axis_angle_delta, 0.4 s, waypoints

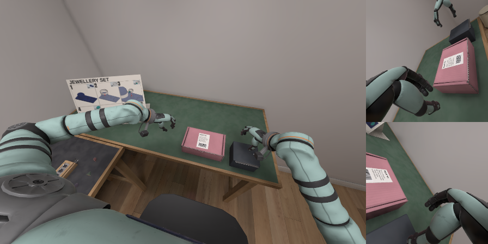R 446 -166 161, 16 7 -99, 90 40 17, 61, tips 13 2 105, 17 76 105, 4 76 105. L 427 194 156, 12 -13 -99, -69 71 -17, 21, tips 13 -22 105, 18 -56 105, 3 -56 105. Base. Head 16 47. Camera 87 22 627, 63 19 -75, 27 -96 -1

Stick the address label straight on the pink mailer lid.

done
